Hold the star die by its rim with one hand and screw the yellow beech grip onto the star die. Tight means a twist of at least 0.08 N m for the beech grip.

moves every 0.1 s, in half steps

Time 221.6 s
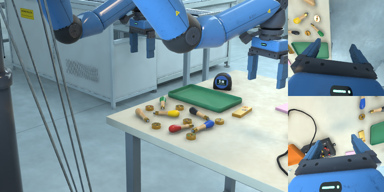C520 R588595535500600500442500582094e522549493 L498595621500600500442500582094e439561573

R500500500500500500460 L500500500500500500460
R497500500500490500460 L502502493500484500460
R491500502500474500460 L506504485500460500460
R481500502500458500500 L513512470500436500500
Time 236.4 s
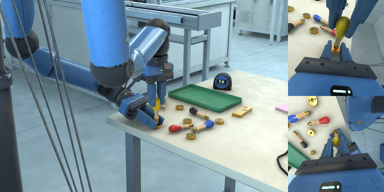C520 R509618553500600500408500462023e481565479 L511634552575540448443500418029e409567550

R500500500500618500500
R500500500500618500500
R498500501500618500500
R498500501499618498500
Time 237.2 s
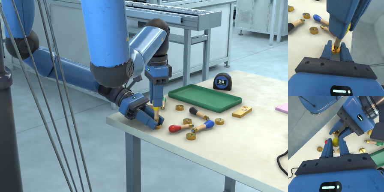C520 R509618553500600500472500596023e481565479 L511634552575540448443499418029e409567550

R500500500500618500500
R500500500500618500500
R500500500500620500500
R500500500500618500500
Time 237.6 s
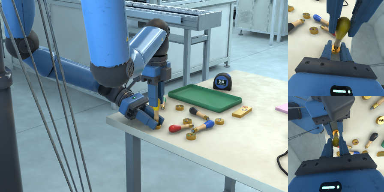C520 R509618553500600500557500582023e481565479 L511635552575541448443500418029e409567550

R500500500500618500500
R500500500500618500500
R500500500500610500500
R500500500500568500500
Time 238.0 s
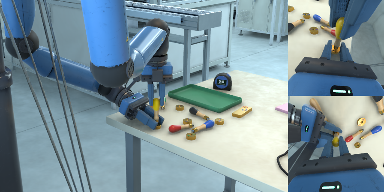C520 R509618554500600500600500497023e481565479 L511635552575541448443500418029e409567550

R500500500500524500500
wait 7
R500500500500500500510
R500500500500500500509
hold
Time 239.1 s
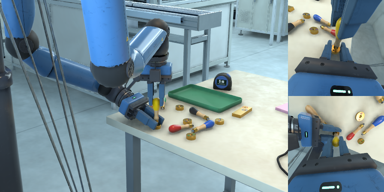C520 R509618554500600500599500487023e481565479 L511635552575541448443500418029e409567550

hold
hold
hold
R499500498500474500500
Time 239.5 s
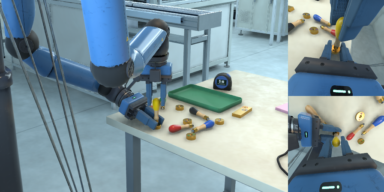C520 R509618554500600500599500487032e481565479 L511635552575541448443500418029e409567550

R499500498500426500500
R499500498500392500500
R502500499500382500500
R500500500500382500500
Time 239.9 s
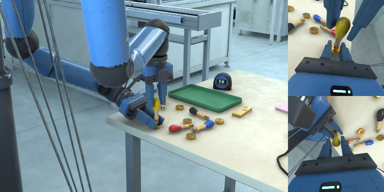C520 R509618553500600500590500544032e481565478 L511635552575541448443500418029e409567550

R500500500498382501500
R500500500498382501500
R500498500500382500500
R500498500500382500500
